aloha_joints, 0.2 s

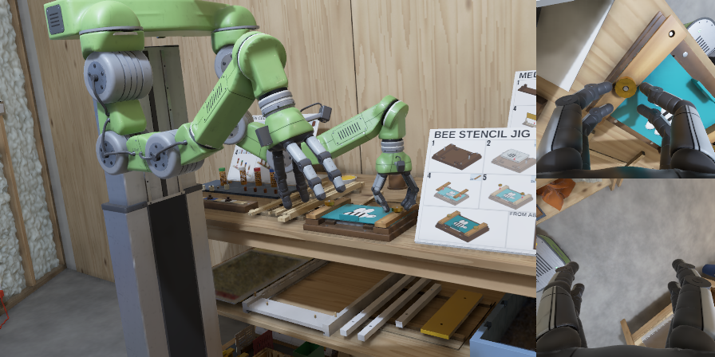R joints 0 -5 82 54 57 -144 85, 580 -197 246, 34 0 -94, 83 -47 30, 126, tips 18 -74 147, 18 74 147, -18 74 147, -18 -74 147. L joints 26 -12 58 69 116 153 129, 445 371 64, 0 0 -100, -78 -63 0, 37, tips 18 27 147, 18 -27 147, -18 -26 146, -18 26 146. Torso joints 753. Base. Camera 1096 -904 461, -64 74 -20, 77 63 -10
[0.447, -0.215, 1.011, 1.203, 2.025, 2.664, 2.256, 0.30, 0.018, 0.027, 0.147, 0.018, -0.027, 0.147, -0.018, -0.026, 0.146, -0.018, 0.026, 0.146, -0.001, -0.085, 1.436, 0.938, 0.998, -2.519, 1.488, 1.00, 0.018, -0.074, 0.147, 0.018, 0.074, 0.147, -0.018, 0.074, 0.147, -0.018, -0.074, 0.147, 0.753, 0.000, 0.000, 0.000]

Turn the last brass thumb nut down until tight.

[0.435, -0.229, 1.002, 1.254, 1.957, 2.744, 2.705, 0.29, 0.018, 0.027, 0.147, 0.018, -0.026, 0.146, -0.018, -0.026, 0.147, -0.018, 0.026, 0.146, -0.001, -0.081, 1.462, 0.911, 1.003, -2.525, 1.493, 1.00, 0.018, -0.074, 0.147, 0.018, 0.074, 0.147, -0.018, 0.074, 0.147, -0.018, -0.074, 0.147, 0.747, 0.000, 0.000, 0.000]
